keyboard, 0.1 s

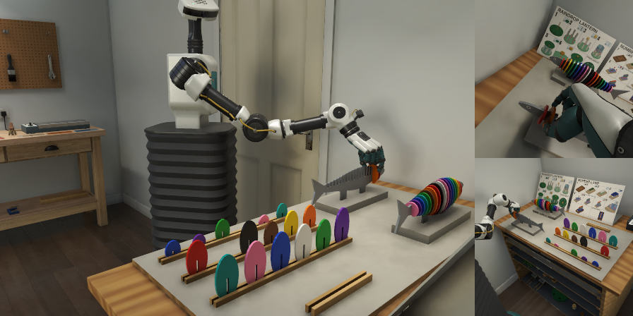R 475 322 1269, 20 97 11, 63 -4 -78, 24, tips 14 20 125, 15 73 126, 6 45 63, -10 43 56, -22 42 51. Base. Camera 439, 0 22 98, 100 1 0

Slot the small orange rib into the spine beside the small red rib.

> r2 z3 thumb 0 -2 0 index 0 3 0
